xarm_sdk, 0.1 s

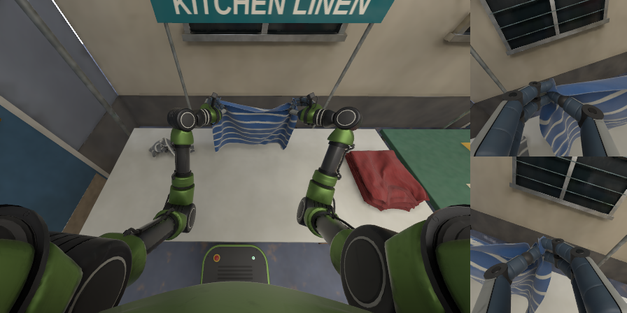R 702 -279 1187, 96 14 -24, 22 -91 34, 0, tips 0 -17 142, 12 -5 144, -12 -4 143. L 701 79 1187, 96 -14 -25, -22 -91 -34, 0, tips 0 7 143, 12 -2 145, -12 -1 146. Base. Head 0 55. Camera 107 -1 1620, 57 0 -82, 0 -100 0
right.set_servo_cartesian([702.1, -278.6, 1187.3, 124.7, -65.3, 66.0])
right.set_gripper_position(0)
right.move_thumb(0.0, -16.7, 141.8)
right.move_index(11.5, -4.5, 143.6)
right.move_middle(-11.5, -3.7, 143.5)
left.set_servo_cartesian([701.1, 78.8, 1187.2, -125.9, -65.0, -64.8])
left.set_gripper_position(0)
left.move_thumb(0.0, 7.4, 142.6)
left.move_index(11.5, -2.0, 145.2)
left.move_middle(-11.5, -1.4, 146.0)
base.move(0.0, 0.0, 0.0)
head.move(0.0, 55.0)

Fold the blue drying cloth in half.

right.set_servo_cartesian([702.4, -278.2, 1190.4, 123.8, -65.6, 66.8])
right.move_thumb(0.0, 6.1, 130.1)
right.move_index(11.5, -23.3, 131.5)
right.move_middle(-11.5, -21.9, 132.0)
left.set_servo_cartesian([702.0, 78.9, 1189.5, -124.9, -65.2, -65.9])
left.move_thumb(0.0, -19.6, 125.8)
left.move_index(11.5, 20.4, 131.7)
left.move_middle(-11.5, 22.5, 131.7)
base.move(0.0, -0.1, 0.0)
head.move(0.0, 54.8)
